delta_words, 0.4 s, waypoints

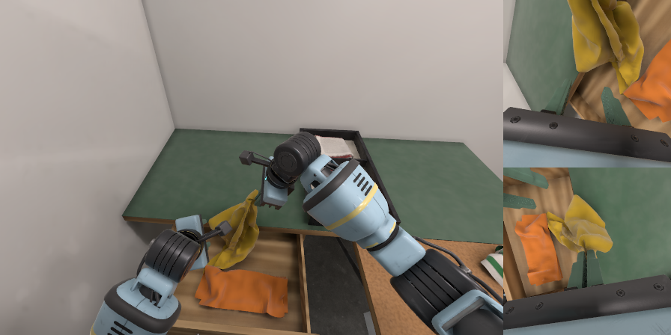R 21 472 394, -33 92 21, 9 -19 98, 3. L -127 541 337, 5 74 67, 20 65 -74, 49. Base. Head 5 42. Camera 1411, 0 67 74, 100 0 0

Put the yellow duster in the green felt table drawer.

R right 3 up 1 away 29 tipaway 0 close 3 L right 1 tipaway 0 B472498500 E500499
